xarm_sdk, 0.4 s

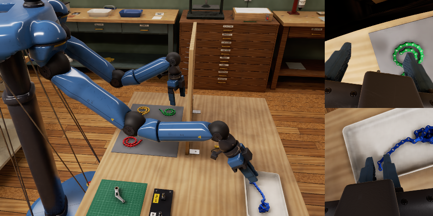R 723 -622 902, 52 -37 -77, -58 -81 0, 18. L 635 -18 920, 11 -5 -99, -76 -65 -5, 94. Camera 214 -1231 1642, 23 82 -52, 96 -27 -1
right.set_servo_cartesian([722.5, -622.0, 902.0, 179.9, -39.9, -35.5])
right.set_gripper_position(159)
left.set_servo_cartesian([634.5, -17.6, 920.3, -177.3, -6.1, -49.4])
left.set_gripper_position(850)

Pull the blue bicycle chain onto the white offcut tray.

right.set_servo_cartesian([704.9, -609.2, 972.4, 179.8, -39.8, -35.4])
right.set_gripper_position(521)
left.set_servo_cartesian([634.4, -17.6, 920.4, -177.3, -6.2, -49.4])
